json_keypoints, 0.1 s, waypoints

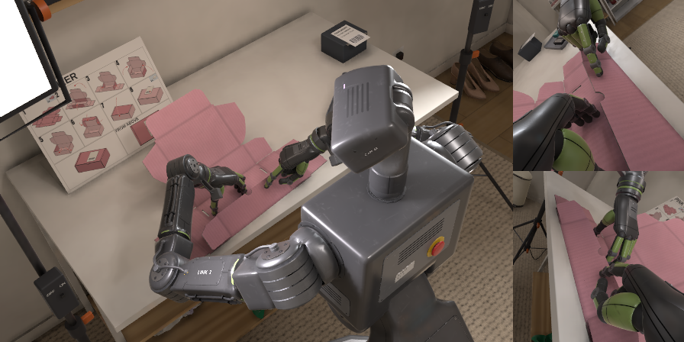R 431 -111 832, 7 12 -99, 57 81 14, 0, tips 33 78 95, 27 115 119, 5 40 64, -10 38 59, -22 38 54. L 508 49 816, 1 -1 -100, -6 100 -1, 85, tips 14 4 124, 21 -97 126, 3 -96 124, -12 -98 121, -28 -98 106. Base. Camera -431 566 2017, 58 -38 -72, -62 -78 -9
{"right": {"points": [422.8, -126.2, 950.6, 425.8, -119.5, 830.4, 437.1, -103.3, 833.3], "thumb": [32.6, 77.6, 94.8], "index": [27.1, 115.3, 119.4], "middle": [5.2, 40.2, 63.6], "ring": [-10.0, 37.9, 59.1], "little": [-21.6, 37.6, 54.5]}, "left": {"points": [506.5, 49.9, 936.0, 504.9, 101.5, 815.6, 511.3, -3.2, 816.4], "thumb": [14.1, 3.7, 124.5], "index": [20.6, -96.5, 125.6], "middle": [3.4, -95.9, 124.2], "ring": [-12.4, -97.7, 121.5], "little": [-28.2, -97.6, 105.6]}, "base": [0.0, 0.0, 0.000]}

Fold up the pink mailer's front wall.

{"right": {"points": [424.5, -124.4, 941.3, 425.3, -120.6, 821.0, 437.3, -103.6, 823.4], "thumb": [32.3, 78.6, 95.5], "index": [24.7, 108.2, 121.9], "middle": [5.2, 39.8, 64.2], "ring": [-10.2, 37.5, 59.2], "little": [-21.3, 37.1, 55.1]}, "left": {"points": [505.2, 52.6, 922.4, 500.9, 103.3, 802.2, 508.1, 1.2, 802.5], "thumb": [15.3, 1.7, 125.0], "index": [21.0, -96.4, 125.9], "middle": [4.3, -96.3, 125.0], "ring": [-12.5, -97.8, 121.5]}, "base": [0.1, 0.2, 0.000]}
